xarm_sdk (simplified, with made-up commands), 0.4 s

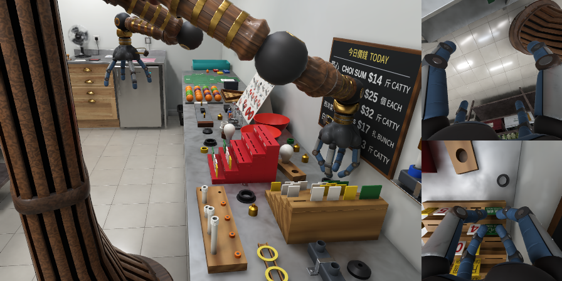R 744 -435 109, 0 0 -100, 35 -94 0, 36, tips 0 -28 179, 28 0 179, 0 28 179, -28 0 179. L 299 503 278, 0 0 -100, 0 -100 0, 195, tips 0 110 179, 110 0 179, 0 -110 179, -110 0 179. Base. Camera -86 -1006 602, 46 79 -39, 87 -50 2
right.set_servo_cartesian([744.0, -435.4, 109.5, 179.8, -0.1, 20.2])
right.set_gripper_position(158)
right.move_thumb(0.0, -28.0, 178.9)
right.move_index(27.7, -0.3, 178.6)
right.move_middle(-0.3, 28.0, 178.6)
right.move_ring(-27.7, 0.1, 179.0)
left.set_servo_cartesian([299.5, 502.6, 278.1, -179.9, 0.1, 0.0])
left.set_gripper_position(850)
left.move_thumb(0.0, 109.7, 178.9)
left.move_index(109.7, 0.0, 178.8)
left.move_middle(0.0, -109.8, 178.8)
left.move_ring(-109.8, 0.0, 178.8)
base.move(0.0, 0.0, 0.0)

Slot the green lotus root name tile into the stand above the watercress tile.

right.set_servo_cartesian([744.9, -432.8, 69.0, 180.4, 0.0, 20.7])
right.set_gripper_position(104)
right.move_thumb(0.0, -20.4, 178.9)
right.move_index(21.3, -0.3, 178.7)
right.move_middle(-0.3, 21.5, 178.7)
right.move_ring(-19.6, 0.1, 179.2)
left.set_servo_cartesian([299.3, 502.7, 278.1, -180.0, 0.1, 0.0])
base.move(0.1, 0.0, 0.0)
